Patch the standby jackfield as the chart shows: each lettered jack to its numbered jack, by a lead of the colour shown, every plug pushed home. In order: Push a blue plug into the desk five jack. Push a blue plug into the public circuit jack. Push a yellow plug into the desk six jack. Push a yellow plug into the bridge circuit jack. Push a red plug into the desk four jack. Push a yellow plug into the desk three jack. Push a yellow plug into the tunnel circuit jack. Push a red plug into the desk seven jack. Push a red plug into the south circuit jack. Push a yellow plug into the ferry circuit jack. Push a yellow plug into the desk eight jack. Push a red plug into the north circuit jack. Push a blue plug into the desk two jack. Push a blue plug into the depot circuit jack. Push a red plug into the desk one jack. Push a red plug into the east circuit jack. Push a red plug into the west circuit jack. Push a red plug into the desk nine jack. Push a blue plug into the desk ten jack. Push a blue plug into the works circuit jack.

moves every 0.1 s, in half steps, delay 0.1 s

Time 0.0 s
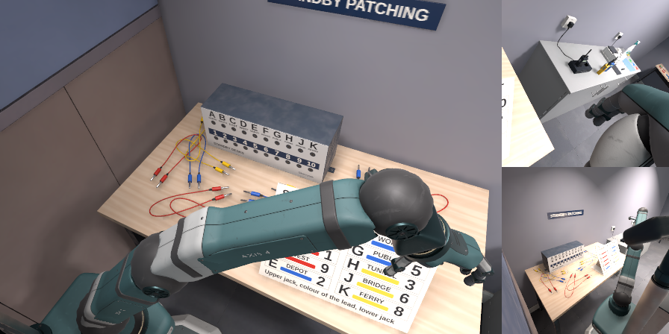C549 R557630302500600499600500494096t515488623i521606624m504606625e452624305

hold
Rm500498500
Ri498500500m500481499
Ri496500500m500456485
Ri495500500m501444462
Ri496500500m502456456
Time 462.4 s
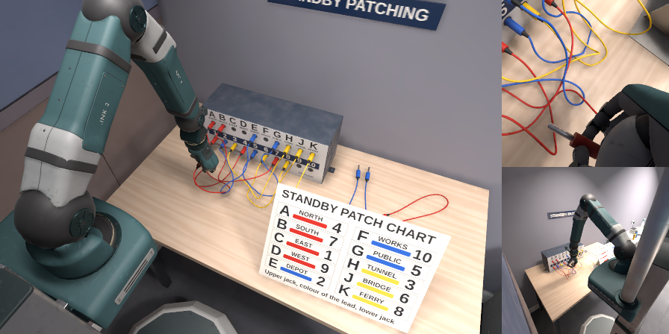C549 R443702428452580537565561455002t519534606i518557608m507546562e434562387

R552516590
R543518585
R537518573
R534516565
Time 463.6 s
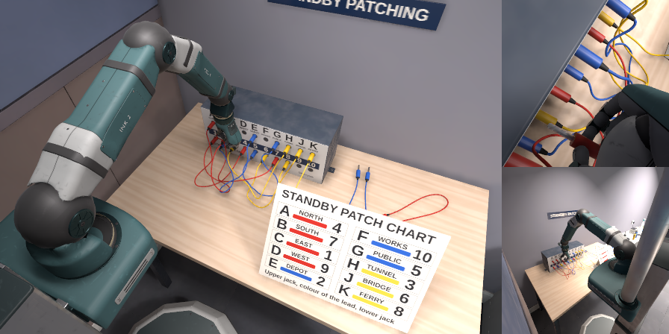C549 R460708458453580538562560450002t519534606i518557608m507546562e440583396

R511496517504498499500
R509498511m500500501
hold
R503500506
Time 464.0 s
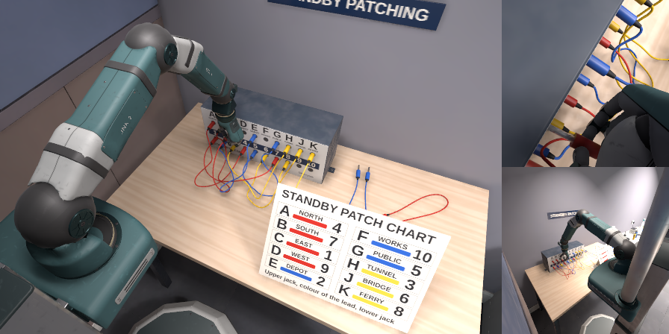C549 R462708460454580539563561451003t518534606i518557609m507546562e441583396

R504500510
R506500511
R506500511
R504498507t500510495i502487492
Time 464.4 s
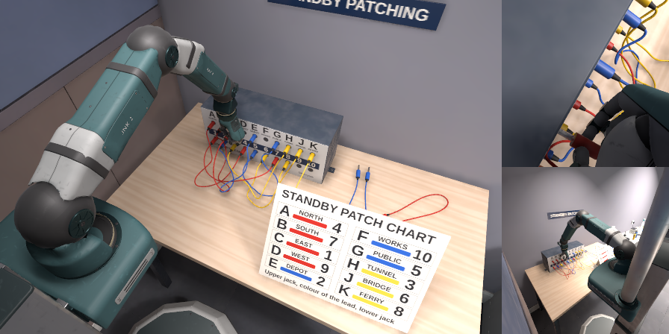C549 R463708462454580539563561451003t518534606i518557608m507546562e441585397

Rt500512494i503485491
Rt501514492i502483489
R499500501t501516491i498483488
Rt503518490i502482487
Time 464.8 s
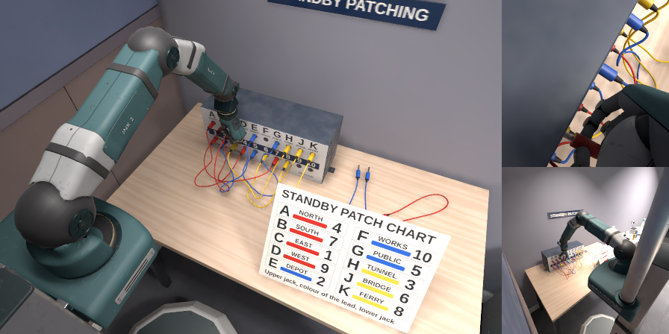C549 R463708463454580539563561451002t517534605i520556608m507546562e441586397

Rt502514493i502485490
Rt502510495i502489493m500500499
R500500500t502508496i502490494
R503500506501500499500m500499500
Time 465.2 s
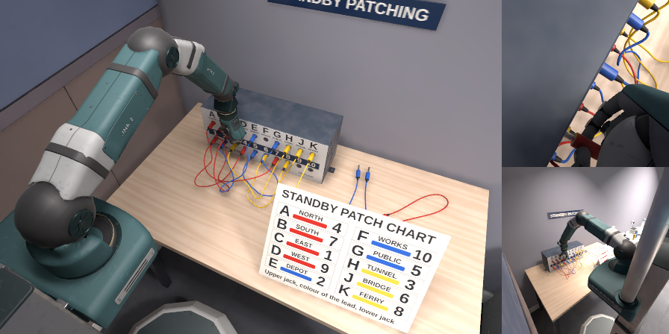C549 R463708463454580539563561451002t517534606i519557608m507546562e441586397

R504500510504502499500m500500501
R504498510506502497500
R503498508506502497500t502510495i500486492m500500501
R503498508506504497500t502513494i500484490
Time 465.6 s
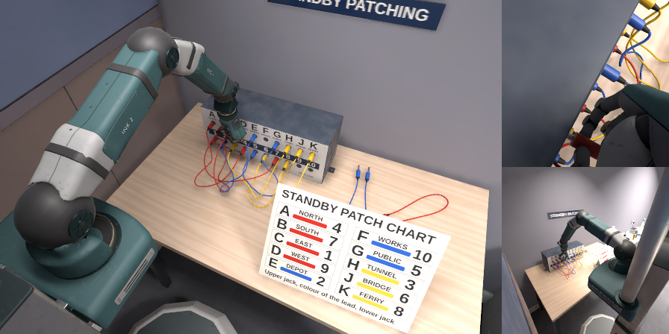C549 R463708464455579541563561452002t518534606i522557608m507545562e441586397

R504498510508504497500t503515492i502483488
R504498510508502497500t504517491i505481487
R504498510506502497500t505519489i505479485
R504498510506504497500
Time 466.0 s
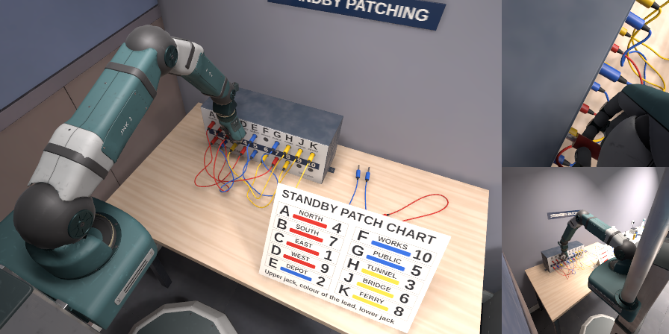C549 R464708465458578546563562453002t516535605i518557608m507545563e441585397

R504496510507504499500
R503496508508504497500i505479485
R503496508508504497500
R504496510507504499500
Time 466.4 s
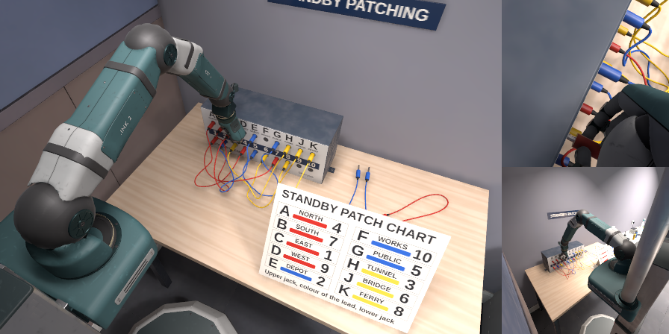C549 R464708466460576551563563454002t517535605i518557608m507545563e441584397

R504496510506502497500
R504496510507502499500
R504496510508504497500
R503496511508504497500
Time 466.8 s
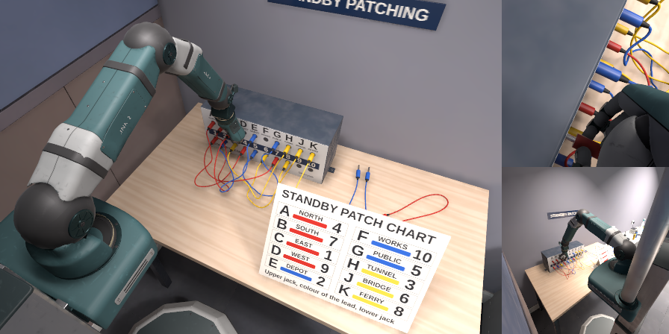C549 R464708466463574555562564456002t517535605i518557608m507545563e440583396

R504496513507504499500
R504494513507504499500
R504494513508504497500
R506494514508502497500
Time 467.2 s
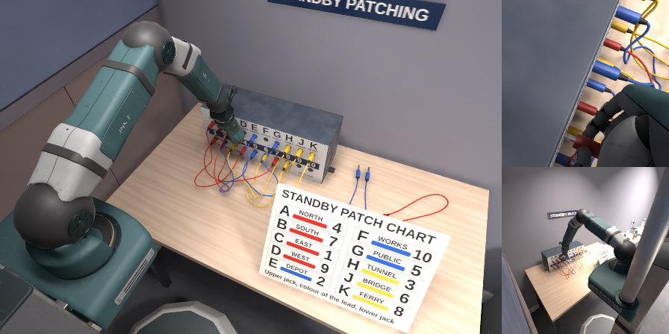C549 R464708467465572560562566457002t516535605i518557608m507545563e440582396

R506494514508502497500
R507494516507504499500
R507494516507504499500
R506494517508502497500
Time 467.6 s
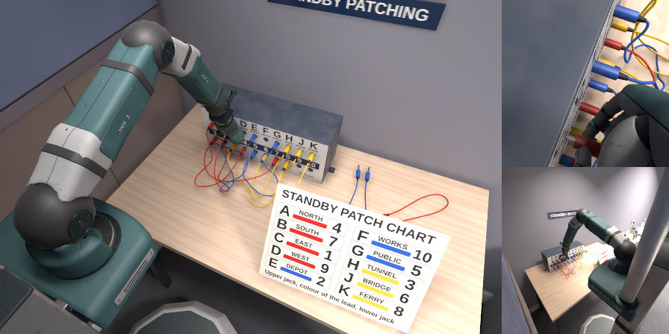C549 R465708467468570564561567458002t516535605i518557608m507545563e440582396

R507494518508502497500
R510494521508504497500
R510494524508504497500t504520488
R509494523508504497500
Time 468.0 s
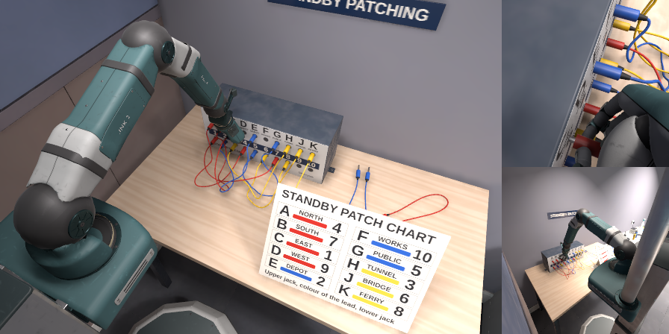C549 R465708469470567568561568460002t516535605i518557608m507545563e440582396

R507494521508504497500
R507494521508504497500
R509494523507502499500
hold
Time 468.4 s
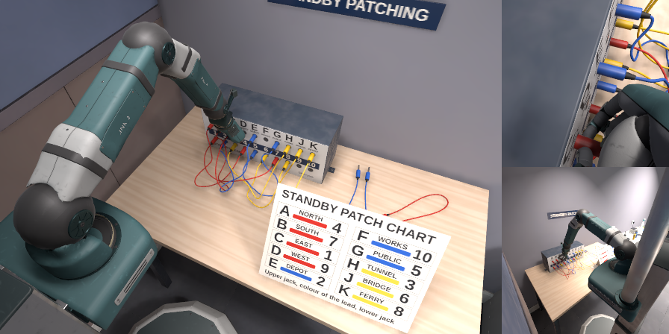C549 R466708470473564572561569461001t515535605i518558608m507545562e440583396

R507494521504500499500
hold
hold
R503494514t504514493i503484491
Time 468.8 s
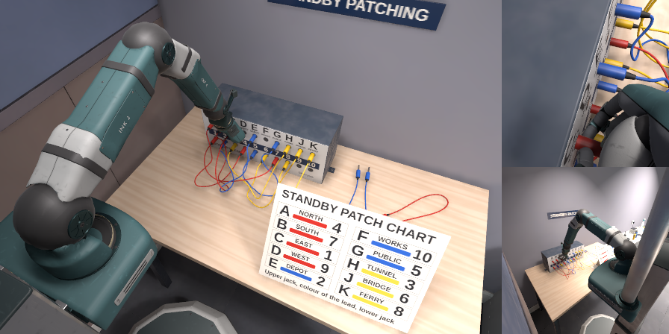C549 R466708470473564572560570461001t514535605i518558608m507545562e440583397

R500494508t501504498i501495498
R497494503t500499500i500501500
R496494499t499496501i499502500
R497496497t499494501i499504499
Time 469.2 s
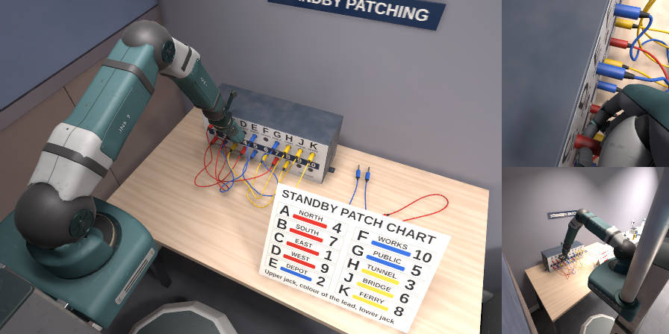C549 R466708470474563573561570462003t515535605i518561609m507545563e440582396

R499496496t500490501i499508498m500499505
R504486484500502500500t502494501i499508498m500498507
R508476469500504500500m500498508
R504466450500504500500t502500500i500501500m500500506
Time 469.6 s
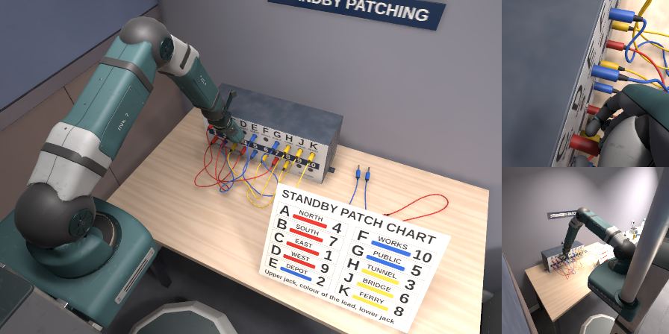C549 R466705468474563573561570462015t515526606i517569607m507543568e440580395

R497462435i500498500m500500505
R488462427496492496500
R482464427491482494500t501500500
R484468431486470492500
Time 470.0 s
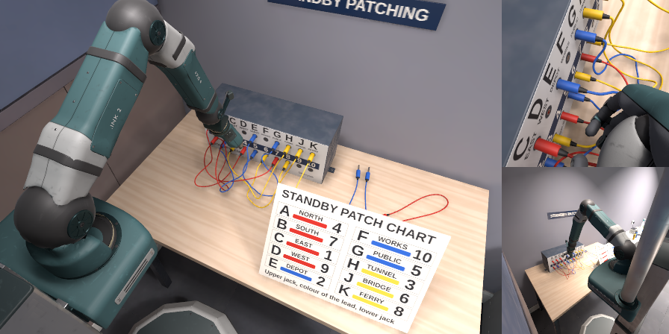C549 R465698453474565572563568462015t517526606i517568607m507543574e440569389

R488474438483460489500
R488476444482454487500
R490476445482452490500
R490474445482454490500
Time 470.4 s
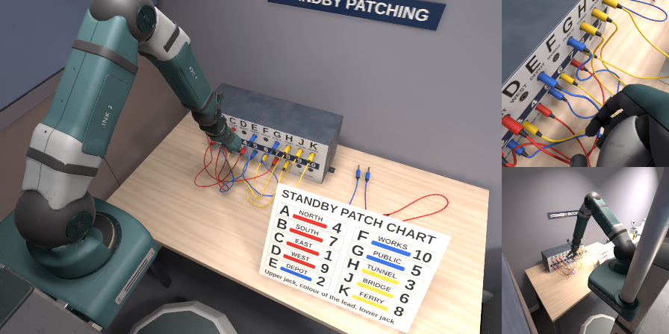C549 R462692439461575554577558476015t517526606i517568607m507543574e439559382

R490476445483454492500
R491480452486460494500
R493484465489470497500
R496490482493484499500
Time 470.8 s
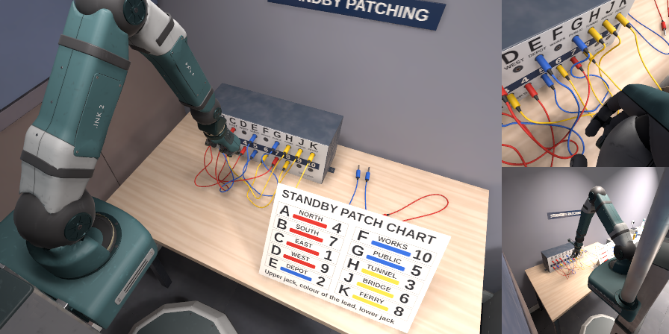C549 R459688427452582531585552495015t517526606i517568607m507543574e439552375

R499498493497494500500
R500500500
hold
hold
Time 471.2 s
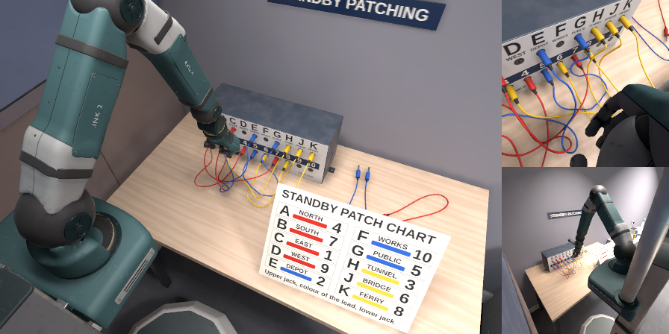C549 R459687426451583527586552498015t517526606i517568607m507543574e439551374

hold
R503492497496490499500
R507484496490478499500
R513474493484462499500
R517466491480450500500
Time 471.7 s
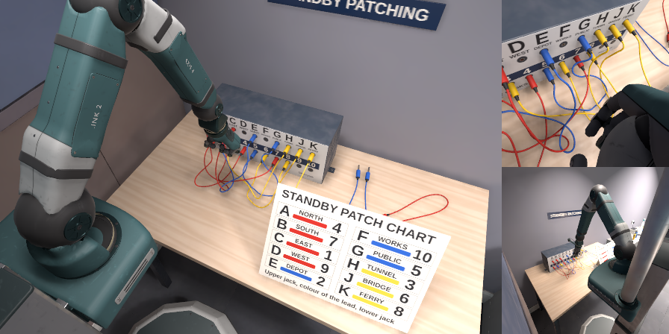C549 R459685425449584520586551503015t517526606i517568607m507543574e439550373

R518462490480444503500
R517460489480442503500
R517462489482440507500
R518464490483444509500
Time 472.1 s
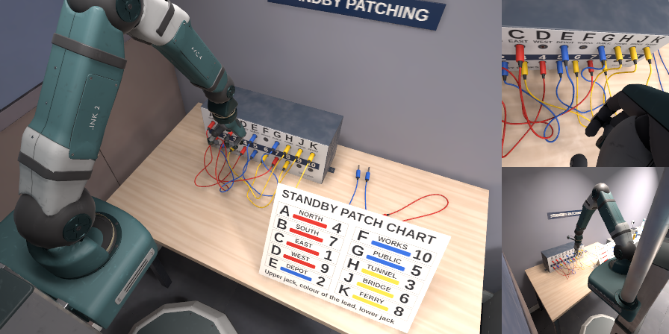C549 R463678421447584487579554529015t517526606i517568607m507543574e439549371

R513472493487456507500
R508480494492470506500
R504490496497484503500
R501498499499494501500
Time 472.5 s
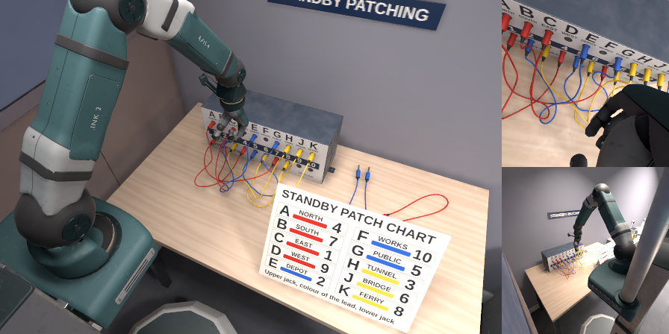C549 R466671419451579462563562547015t517526606i517568607m507543574e440549370

hold
hold
B499500500
B491500500
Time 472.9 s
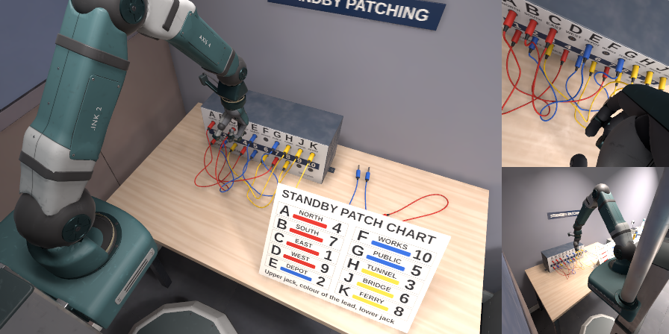C549 R466671418452578460561562548015t517526606i517568607m507543574e441549371

B477500500
B462500500
B451500500
B446500500
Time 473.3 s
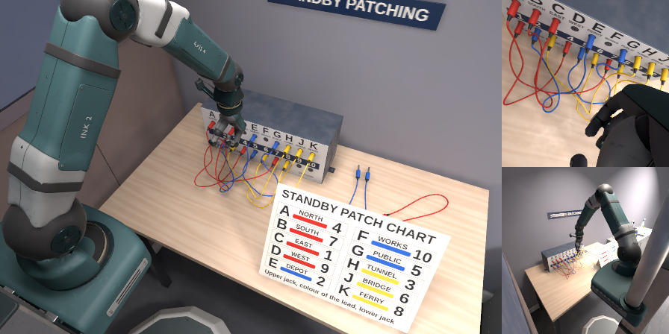C549 R463671411452578460561563548015t517526606i517568607m507543574e437549363

B448500500
B456500500
B468500500
B484500500
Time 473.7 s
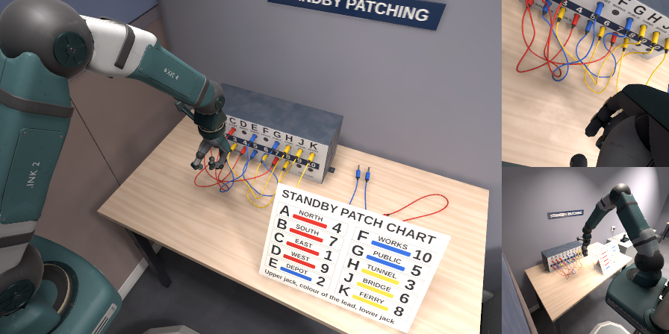C549 R453671390452578461561562548015t517526606i517568607m507543574e428549343

R503502506 B496500497
B501500488
B501500476
R501498496 B500500465
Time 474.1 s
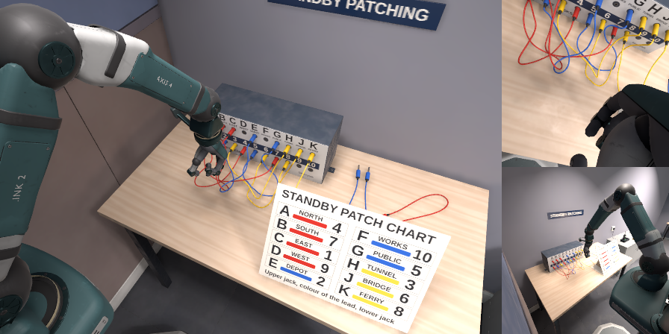C549 R453671387451578461562562548015t517526606i517568607m507543574e427549339

B500500456
B500500448
B500500441
R501500498 B500500434
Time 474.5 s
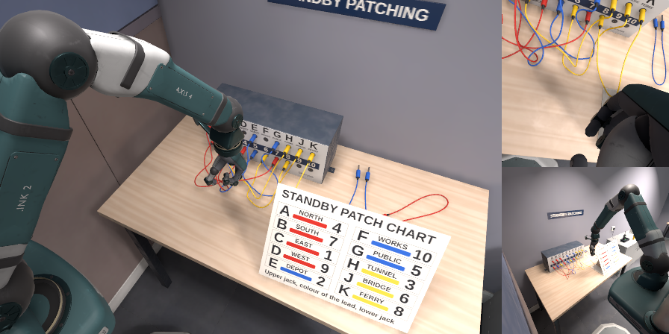C549 R466671377447578468567562539015t517526606i517568607m507543574e434549333

B500500428
R501500498 B500500423
B500500420
B500500419
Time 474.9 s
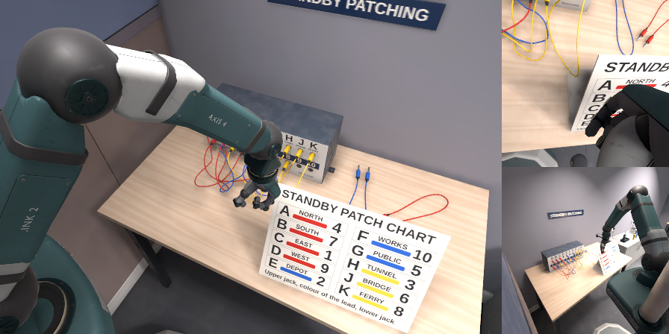C549 R485671358441578479574562524015t517526606i517568607m507543574e445549322

B500500419
B500500421
B500500424
B500500428
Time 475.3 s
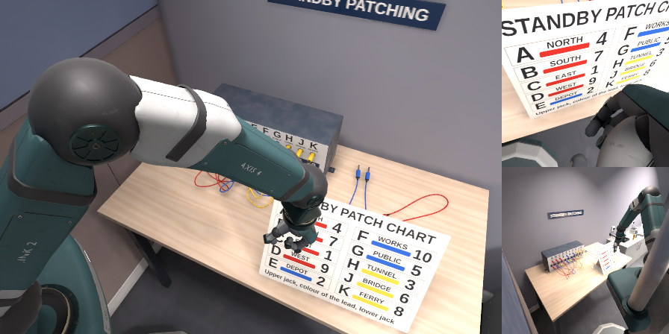C549 R502671332438578494578562506015t517526606i517568607m507543574e454549307

B500500434
B500500440
B500500448
B500500457
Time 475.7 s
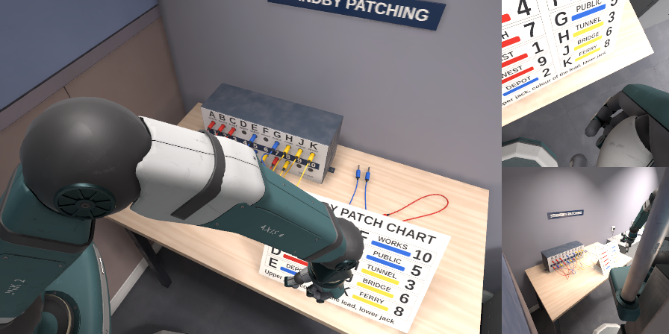C549 R510671308438578507577562490015t517526606i517568607m507543574e458549293

R500500502 B500500466
B500500476
B500500487
R498500502 B502500496
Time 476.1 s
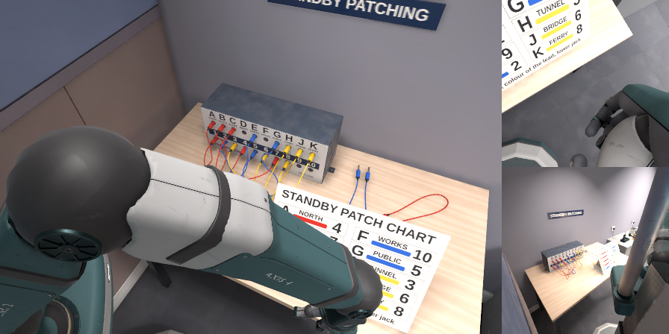C549 R513671295439578513576562482015t517526606i517568607m507543574e459549285

B508500500
B517500501
B526500501
B535500500
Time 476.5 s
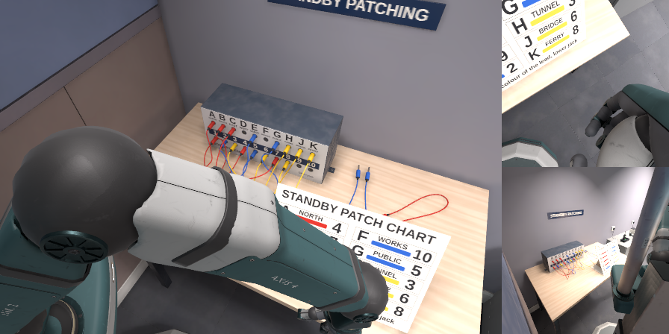C549 R515671295439578514576562481015t517526606i517568607m507543574e462549286

B543500500
B550500500
B556500500
B561500500
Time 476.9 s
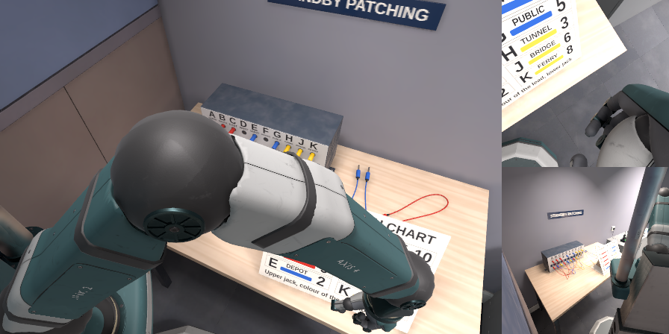C549 R533671299439578514576562481015t517526606i517568607m507543574e480549290

B565500500
B569500500
B571500500
B571500500
